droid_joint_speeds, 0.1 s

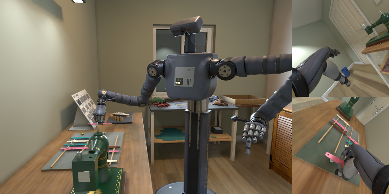R joints -20 34 45 102 72 -90 -61, 324 -501 74, -1 -1 -100, 79 61 -1, 8, tips 18 29 106, 18 60 108, 7 44 70, -10 40 63, -21 40 57. L joints -13 98 -66 132 -77 -77 145, 337 379 153, 72 0 -70, -70 0 -72, 96, tips 15 12 123, 21 -106 124, 4 -106 125, -13 -107 122, -28 -104 102. Torso joints 711. Base. Camera 1126 480 459, -79 -60 -16, -60 80 -1

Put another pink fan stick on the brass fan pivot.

[-0.40, -0.14, 0.60, -0.09, 0.21, -0.21, -0.45, 0.93, 0.000, 0.000, 0.000, 0.000, 0.000, 0.000, 0.000, 0.000, 0.000, 0.000, 0.000, 0.000, 0.000, 0.000, 0.000, 0.00, 0.00, 0.00, 0.00, 0.00, 0.00, 0.00, 0.00, 0.000, 0.000, 0.000, 0.000, 0.000, 0.000, 0.000, 0.000, 0.000, 0.000, 0.000, 0.000, 0.000, 0.000, 0.000, 0.001, 0.000, 0.000, 0.00]
